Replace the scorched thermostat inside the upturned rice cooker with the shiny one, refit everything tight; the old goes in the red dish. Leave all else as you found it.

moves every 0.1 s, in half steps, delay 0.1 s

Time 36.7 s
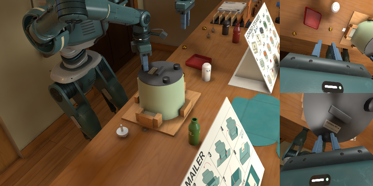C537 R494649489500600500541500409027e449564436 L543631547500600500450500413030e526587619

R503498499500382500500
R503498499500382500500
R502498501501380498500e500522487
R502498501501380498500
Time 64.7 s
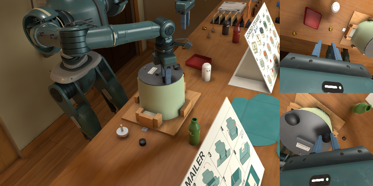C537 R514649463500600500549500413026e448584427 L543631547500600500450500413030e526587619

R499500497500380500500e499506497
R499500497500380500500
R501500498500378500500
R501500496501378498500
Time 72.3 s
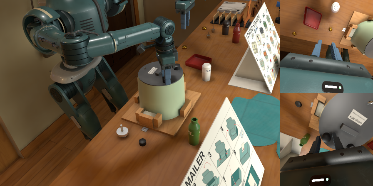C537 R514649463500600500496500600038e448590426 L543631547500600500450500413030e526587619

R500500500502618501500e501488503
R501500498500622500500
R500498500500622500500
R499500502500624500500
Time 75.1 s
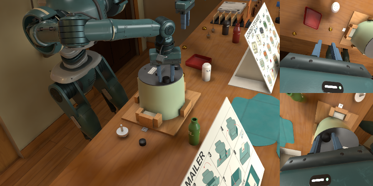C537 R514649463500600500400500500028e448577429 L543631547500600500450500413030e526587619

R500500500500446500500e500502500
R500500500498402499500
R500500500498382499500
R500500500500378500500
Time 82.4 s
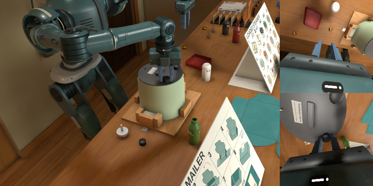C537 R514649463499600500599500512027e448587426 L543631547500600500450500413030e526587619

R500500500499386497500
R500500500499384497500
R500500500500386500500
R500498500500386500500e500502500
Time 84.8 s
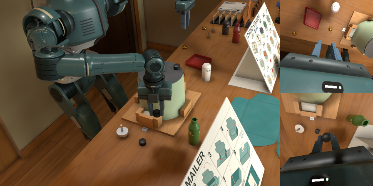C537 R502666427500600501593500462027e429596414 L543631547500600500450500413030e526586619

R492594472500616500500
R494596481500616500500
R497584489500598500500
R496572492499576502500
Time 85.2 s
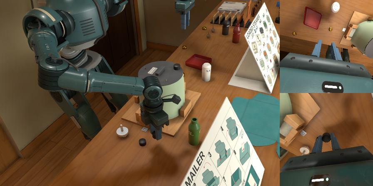C537 R500686421500600501534501406027e430605415 L543631547500600500450500413030e526587619

R499548497500540500500
R500530500498514499500
R502514501
R502504501500500500500
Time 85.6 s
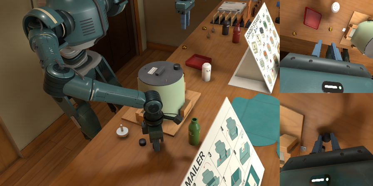C537 R500696421500600500509500400027e432609416 L543631547500600500450500413030e526587619

R500500500
hold
R500500500500500500511
hold
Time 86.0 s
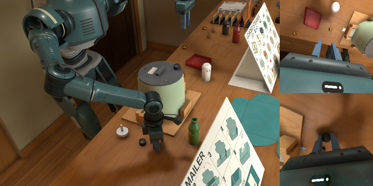C537 R500696421500600500509500400027e432609416 L543631547500600500450500413030e526587619

hold
hold
R500494500500502500500
R500462500500510500500
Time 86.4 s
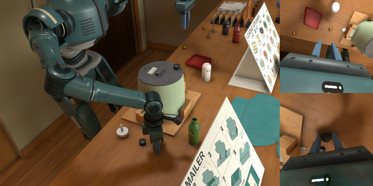C537 R500696421500600500509500400038e432609416 L543631547500600500450500413030e526587619

R499424502500524500500
R503392509500550500500
R505376516502572501500e489438494 Le501500498
R511366529502584501500
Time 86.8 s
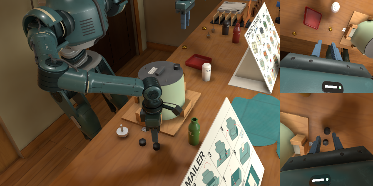C537 R501675422501600500475500403038e429598414 L543631547500600500450500413030e526587619

R517372544501586503500
R525382563501586503500
R532394580499586502500
R539414597500586500500
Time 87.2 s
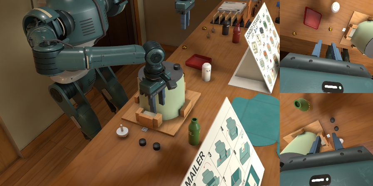C537 R506650435500600500423500436038e433587417 L543631547500600500450500413030e526587619

R546432610502586501500e565452547
R549454620502588501500
R552472623501586503500
R551492625502586501500
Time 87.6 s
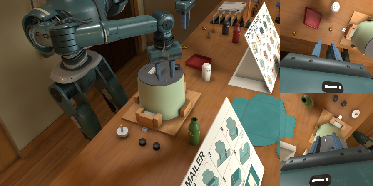C537 R516639459500600500400500493038e447578428 L543631547500600500450500413030e526587619

R551506625500584500500
R542516602500572500500
R533520578502556501500
R520520547503536499500
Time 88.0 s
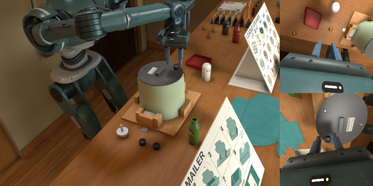C537 R525641481500600500410500544038e461578443 L543631547500600500450500413030e526587619

R511516525500522500500
R504510508500510500500
R501504503
hold
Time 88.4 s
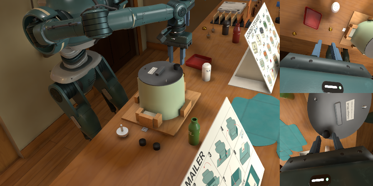C537 R527643485500600500415500553038e463579445 L543631547500600500450500413030e526587619

hold
hold
R500514500500514500500
R500528500500526500500
R500532500500520500500
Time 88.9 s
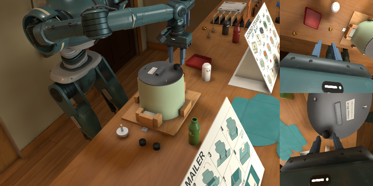C537 R527645485500600500419500558038e463580445 L543631547500600500450500413030e526587619

R502524501
R500514500
hold
hold
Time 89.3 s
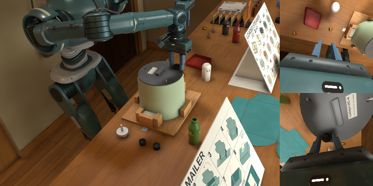C537 R527650485500600500422500563038e463581445 L543631547500600500450500413030e526587619

hold
R500500500500500500462
hold
hold
hold
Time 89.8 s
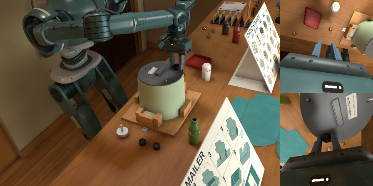C537 R527650485500600500422500563027e463581445 L543631547500600500450500413030e526587619

hold
hold
R500500500500474500500
R500500500498428499500
R500500500498392499500
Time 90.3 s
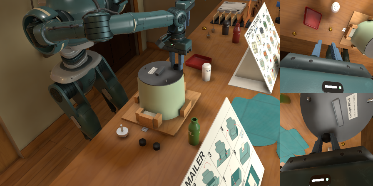C537 R527650485500600500414500552027e463582445 L543631547500600500450500413030e526587619

R500500500498380499500
R500500500501380498500
R500500500501378498500
R500500500501378498500
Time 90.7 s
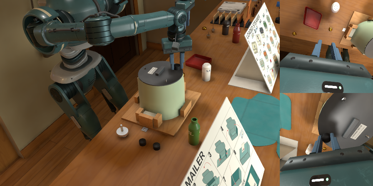C537 R527649485500600500405500469027e464585444 L543631547500600500450500413030e526587619

R500500500501378498500
R498500499501378498500
R498500499501378498500
R498500499501378498500
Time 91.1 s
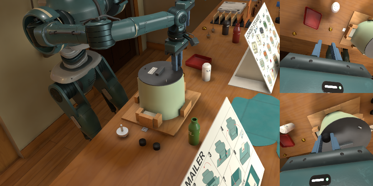C537 R527649485500600500464500407027e464588444 L543631547500600500450500413030e526587619

R499500497501378498500
R499500497500380500500e499504497
R499500497500378500500
R499500497500378500500
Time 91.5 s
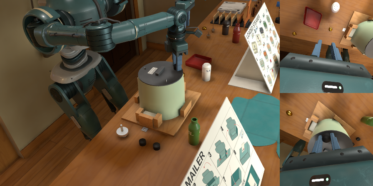C537 R527649485500600500538500408027e464589443 L543631547500600500450500413030e526587619

R499500497500378500500
R499500497500380500500
R499500497501378498500
R499500497501378498500
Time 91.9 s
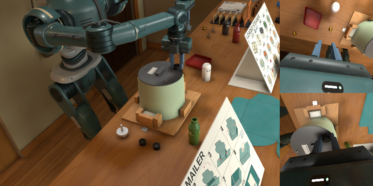C537 R527649485500600500598500482027e464591443 L543631547500600500450500413030e526587619

R499500497499378497500
R501500498499378497500
R501500498501378498500
R501500498501378498500
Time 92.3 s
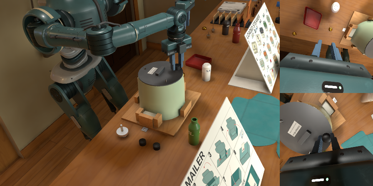C537 R527649485500600500577500564027e464592443 L543631547500600500450500413030e526587619

R501500498501378498500
R501498498501380498500
R501498498501380498500e497496497
R501498498501404498500
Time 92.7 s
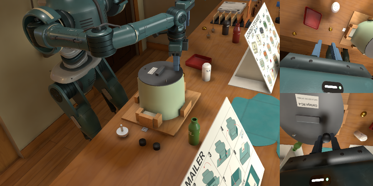C537 R527649485500600500499500600027e464593443 L543631547500600500450500413030e526587619

R500500500500450500500
hold
hold
hold
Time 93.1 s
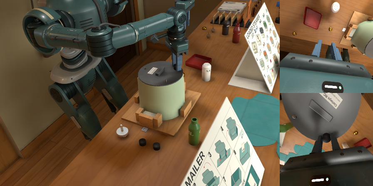C537 R527649485500600500467500594027e464593443 L543631547500600500450500413030e526587619

R500500500500504500511
R502500501500516500500
R502500501500556500500
R500500500500596500500
R500500500500618500500
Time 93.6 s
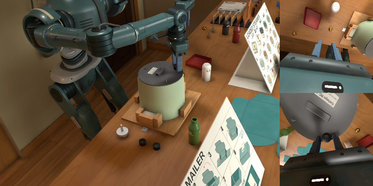C537 R527649485500600500494500600038e464592443 L543631547500600500450500413030e526587619

R500500500500622500500
R500500500502622501500
R500500500502624501500
R498500499500622500500
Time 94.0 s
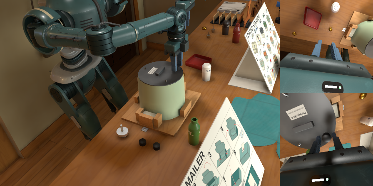C537 R527649485500600500573500568038e464592443 L543631547500600500450500413030e526587619

R500500500500622500500
R500500500500624500500
R500500500502622501500
R499500502502622501500e501488503
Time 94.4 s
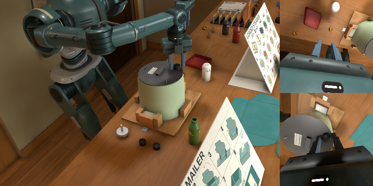C537 R527649484500600500599500486038e464591443 L543631547500600500450500413030e526587619

R500500500500624500500
R500500500500624500500
R500500500502622501500
R500500500502622501500
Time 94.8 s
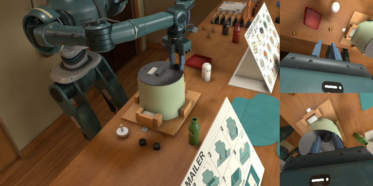C537 R527649485500600500551500414038e464588443 L543631547500600500450500413030e526587619

R500500500499622502500
R500500500499624502500
R500498500500622500500
R500500500500622500500
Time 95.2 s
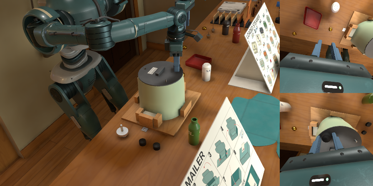C537 R527649485500600500465500406038e464587443 L543631547500600500450500413030e526587619

R500500500500624500500
R500500500502622501500e501484504
R500500500502614501500
R500500500500572500500
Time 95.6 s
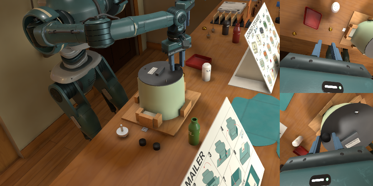C537 R527649484500600500406500467038e463584444 L543631547500600500450500413030e526587619

R499500502500530500500
hold
hold
R501500498500494500462
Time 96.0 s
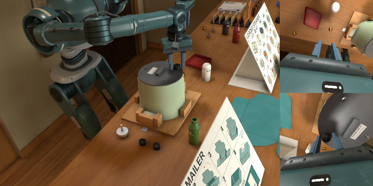C537 R527649485500600500401501490038e463584444 L543631547500600500450500413030e526587619

R501500498499484502500
R500500500499444502500
R499500502500404500500
R499500502501384498500
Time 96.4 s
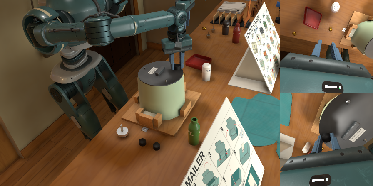C537 R527649484500600500407500463026e464585444 L543631547500600500450500413030e526587619

R499500502501378498500
R499500502501374498500
R500500500500378500500
R498500499500378500500
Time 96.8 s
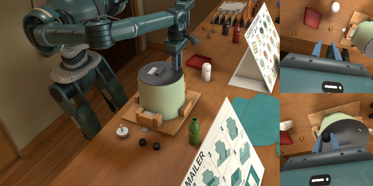C537 R527649484500600500470500405026e464587444 L543631547500600500450500413030e526587619

R498500499500376500500
R498500499500376500500
R498500499500378500500
R498500499500376500500
